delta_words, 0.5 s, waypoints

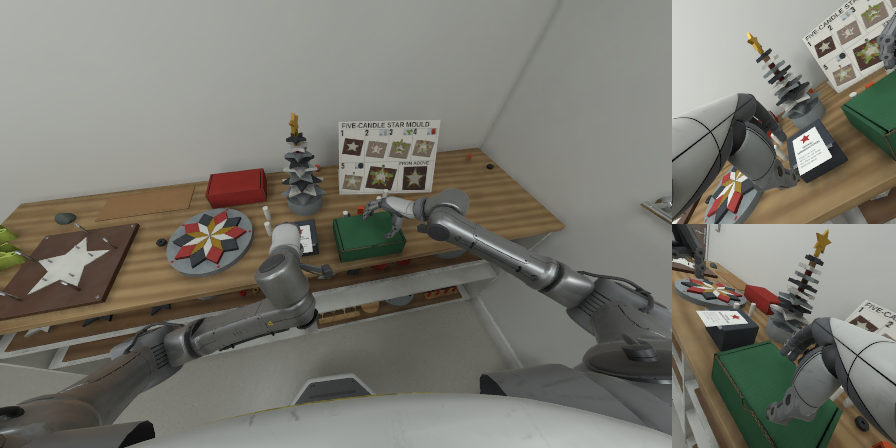R 133 566 463, -36 93 1, -65 -26 71, 74, tips 11 6 133, 25 96 135, 7 97 135, -12 97 132. L -114 525 359, -7 93 35, 17 36 -92, 29, tips 13 -19 134, 16 -81 136, 7 -47 80, -11 -44 71. Base. Head -6 50. Camera 697, 0 77 64, 100 0 0

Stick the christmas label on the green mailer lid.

R right 0 open 1t500501500i500500500m500500500r500500500 L left 1 down 5 away 33 tipaway 9 cw 1 tipleft 1 close 3t501498500i500501500m500500500r500500501 B500500500 E500500
